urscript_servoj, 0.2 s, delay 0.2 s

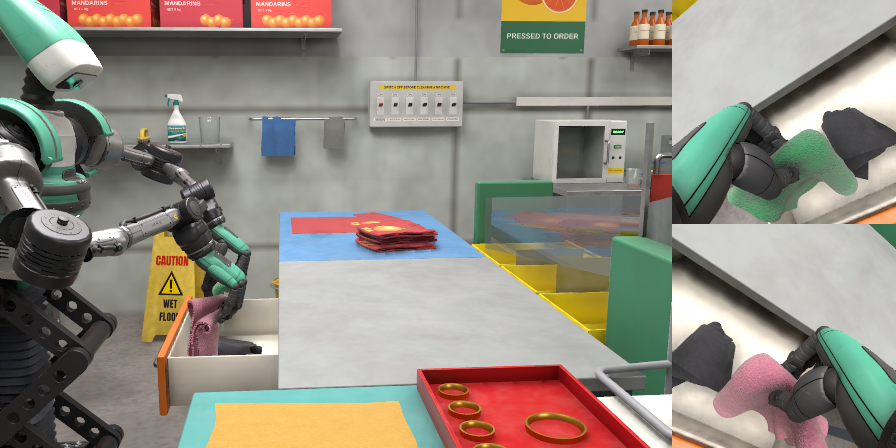R joints 55 53 -69 126 39 -78 72, 418 -105 822, -18 11 -98, 98 0 -18, 7, tips 14 26 125, 21 49 125, 4 49 126, -13 48 122, -28 49 109. L joints 72 57 -87 127 44 -71 80, 415 109 826, -18 -13 -97, -98 0 18, 7, tips 14 -26 124, 21 -48 125, 2 -48 126, -13 -47 122, -28 -49 109. Torso joints 237. Base. Camera 547 -1490 1240, 7 98 -17, 100 -7 0
servoj([0.9545, 0.9179, -1.1975, 2.2009, 0.6730, -1.3630, 1.2596]) # right
rq_move(235) # right
set_thumb([0.014, 0.026, 0.125]) # right
set_index([0.021, 0.049, 0.125]) # right
set_middle([0.004, 0.049, 0.126]) # right
set_ring([-0.013, 0.048, 0.122]) # right
set_little([-0.028, 0.049, 0.109]) # right
servoj([1.2647, 0.9899, -1.5151, 2.2209, 0.7636, -1.2316, 1.3943]) # left
rq_move(237) # left
set_thumb([0.014, -0.026, 0.124]) # left
set_index([0.021, -0.048, 0.125]) # left
set_middle([0.002, -0.048, 0.126]) # left
set_ring([-0.013, -0.047, 0.122]) # left
set_little([-0.028, -0.049, 0.109]) # left
set_torso([0.237])
set_base([0.000, 0.000, 0.0000])

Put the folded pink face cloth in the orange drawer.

servoj([0.8873, 0.8751, -1.2789, 2.0568, 0.5539, -1.2175, 1.2635]) # right
rq_move(255) # right
set_thumb([0.020, 0.070, 0.105]) # right
set_index([0.018, 0.026, 0.113]) # right
set_middle([0.005, 0.036, 0.119]) # right
set_ring([-0.013, 0.048, 0.121]) # right
servoj([1.1898, 0.9282, -1.6039, 2.0769, 0.6318, -1.1030, 1.4232]) # left
rq_move(255) # left
set_thumb([0.019, -0.068, 0.105]) # left
set_index([0.019, -0.027, 0.113]) # left
set_middle([0.005, -0.036, 0.119]) # left
set_ring([-0.013, -0.046, 0.122]) # left
